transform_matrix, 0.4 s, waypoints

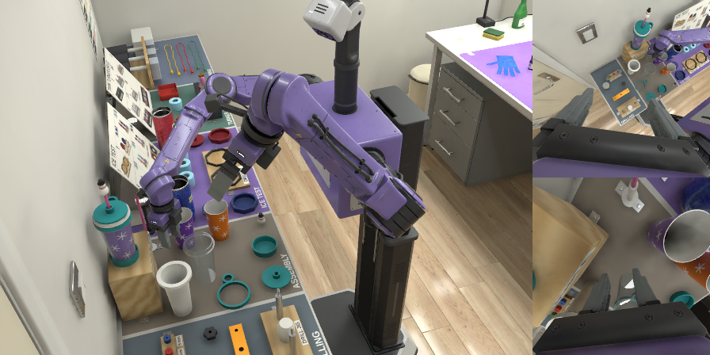R 579 -18 944, 0 0 -100, -66 -75 0, 40. L 438 391 1440, 39 -33 -86, -67 -74 -2, 94. Base. Camera 547 1139 2019, -18 -77 -62, -96 27 -6
right matrix: 0.747 -0.665 -0.002 0.579 -0.665 -0.747 -0.004 -0.018 0.001 0.004 -1.000 0.944; gripper: 0.040
left matrix: 0.632 -0.671 0.388 0.438 -0.584 -0.741 -0.331 0.391 0.510 -0.018 -0.860 1.440; gripper: 0.094
base: 0.000 0.000 0.000

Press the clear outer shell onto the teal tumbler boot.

right matrix: 0.747 -0.665 0.001 0.570 -0.665 -0.747 -0.001 -0.012 0.002 0.000 -1.000 0.998
left matrix: 0.631 -0.671 0.389 0.438 -0.585 -0.741 -0.330 0.390 0.510 -0.019 -0.860 1.440
